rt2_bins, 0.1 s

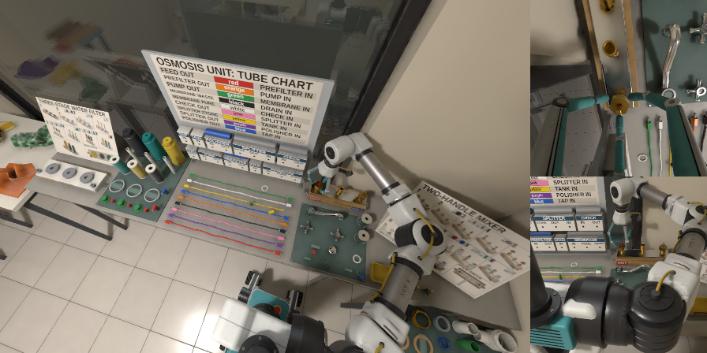R 640 -42 83, 5 3 -100, -84 54 -3, 45, tips 0 -29 199, 25 14 199, -25 15 199. Base. Camera 102 19 971, 47 19 -86, 36 -93 0

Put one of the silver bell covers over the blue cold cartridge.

0 129 129 137 128 128 128 189 128 128 128 128 128 128 128 128 128 128 128 128
